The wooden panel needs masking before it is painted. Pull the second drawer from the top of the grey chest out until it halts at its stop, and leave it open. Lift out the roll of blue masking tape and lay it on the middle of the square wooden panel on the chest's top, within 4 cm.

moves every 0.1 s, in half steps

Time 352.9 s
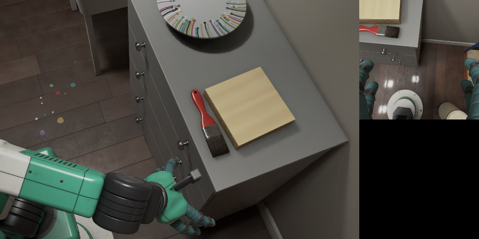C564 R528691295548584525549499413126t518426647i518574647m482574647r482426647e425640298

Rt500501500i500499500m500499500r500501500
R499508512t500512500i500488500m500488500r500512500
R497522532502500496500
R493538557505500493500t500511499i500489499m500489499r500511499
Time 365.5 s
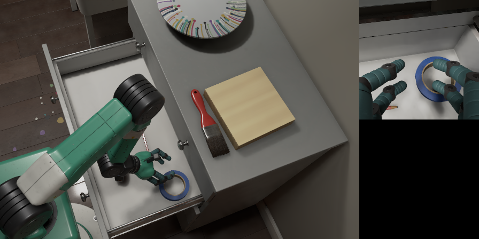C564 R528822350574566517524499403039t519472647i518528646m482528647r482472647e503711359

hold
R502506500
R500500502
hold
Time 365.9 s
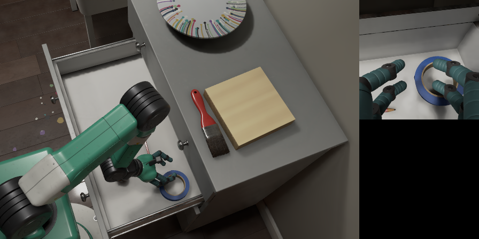C564 R529824350573566519526500403039t519472647i518528646m482528647r482472647e506713357

hold
R508520503
R519542508
R527558510
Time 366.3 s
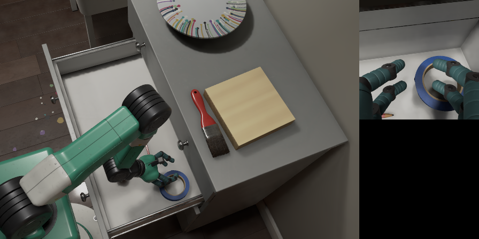C564 R531830351573565519526500403039t519472647i518528646m482528647r482472647e507717357

R529560509t500504500i500496500m500496500r500504500
R525554506t500509498i500489497m500488497r500512497
R516538504t500503500i500497500m500497500r500503500
R508520501t500510497i500487496m500487496r500514496
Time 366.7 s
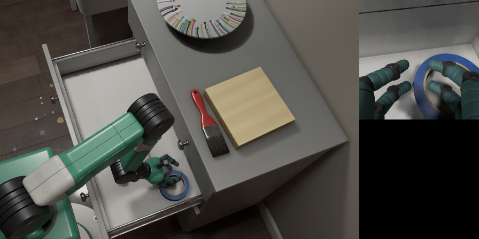C564 R536839353573565519526500403027t519478646i518521645m482521645r482479646e510726356

Rt500497501i500503502m500503502r500496501
Rt500497501r500496501
Rt500501501i500500502m500500502r500501502
Rr500503501
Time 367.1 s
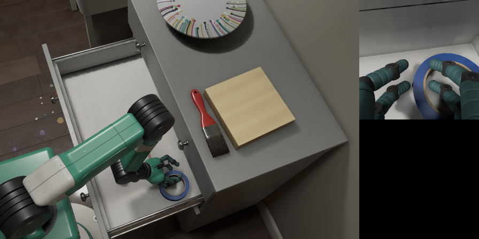C564 R536840352573566519526500403025t519479646i518521647m482521647r482480647e510727355

Rt500505500i500495500m500494500
Rt500504500i500495500m500495500r500505500
Rt500504500i500495500m500495500r500505500
Rt500504500i500495500m500495500r500505500
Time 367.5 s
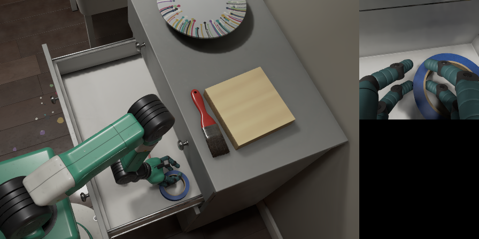C564 R536840352573566519526500403014t519485646i518515647m482515647r482484647e510727355

Rt500504500i500495500m500499500r500501500
Rt500504500i500495500
Rt500504500i500495500
Rt500504500i500495500
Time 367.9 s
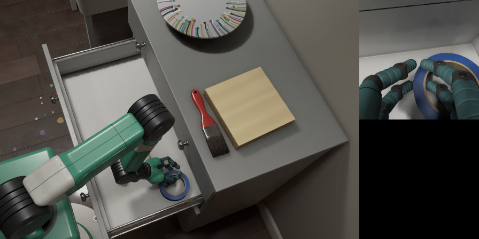C564 R536840352573566519526500403003t519490646i518509647m482516647r482484647e510727355

Rt500504500i500495500
Rt500504500i500495500
Rt500504500i500497500
Rt500507497i500489495m500486495r500514495
R498498500t500510494i500483490m500480491r500520491
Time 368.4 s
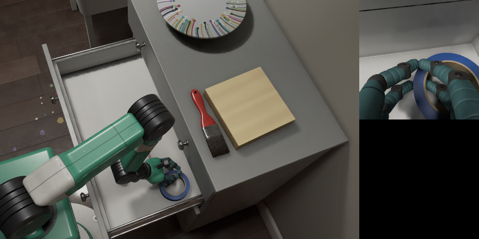C564 R536840352573566519526500403000t519494647i518506647m482515647r482485647e510727355

R498482500t500503498i500493496m500492497r500509497
R496460500t500501499i500496498m500495498r500505498
R490438499t500501499i500497498
R486422499498504500500t500501499i500497498
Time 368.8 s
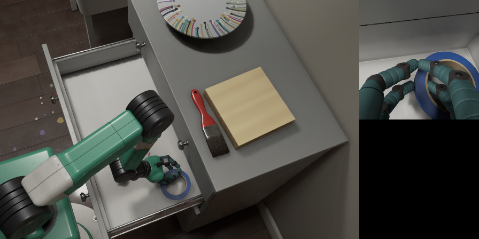C564 R535833352573566519526500403000t519493646i518505646m482516647r482486646e509720355

R480414504494508499500
R475414508492512499500
R471418511492514499500
R471426511492512499500
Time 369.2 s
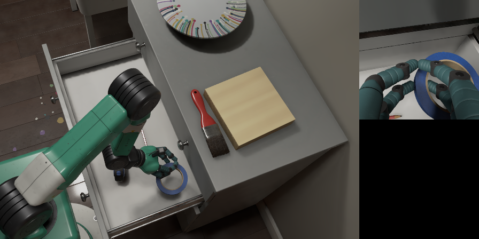C564 R530815353574566511518496402000t519492646i518505646m482516647r482486646e497700360

R475440510494510499500
R481456508496506498500
R490476503
R498492500498502500500
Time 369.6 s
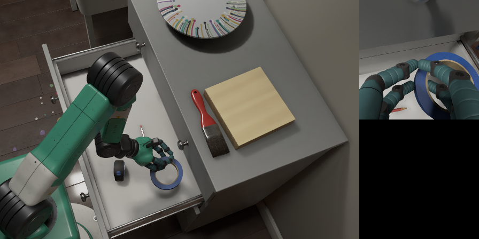C564 R526805355575566506514493401000t519492646i518505646m482516647r482486646e488690362

hold
hold
hold
hold
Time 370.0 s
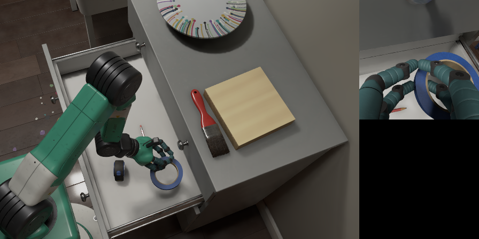C564 R526805355575566505513492401000t519492646i518505646m482516647r482486646e487689362

R498496502
R488474505498502500500
R479448508496506498500i500496499
R467422513496508498500
